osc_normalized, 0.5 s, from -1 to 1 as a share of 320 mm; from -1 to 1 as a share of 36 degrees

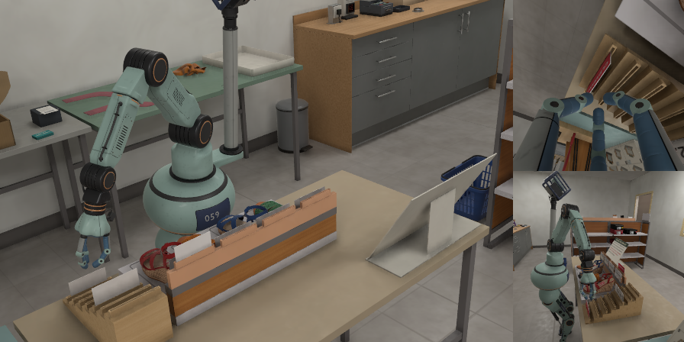R 197 -519 119, 1 -30 -95, 100 0 1, 18, tips 0 -18 146, 15 8 147, -15 9 147. Base. Camera 1659 -1024 1049, -72 55 -42, 63 77 -6

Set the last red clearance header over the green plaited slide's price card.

[-0.023, -0.016, -0.042, -0.010, 0.010, 0.001, 0.73, 0.000, 0.000, 0.000, 0.000, 0.000, 0.000, 0.000, 0.000, 0.000, 0.000, 0.000, 0.000]
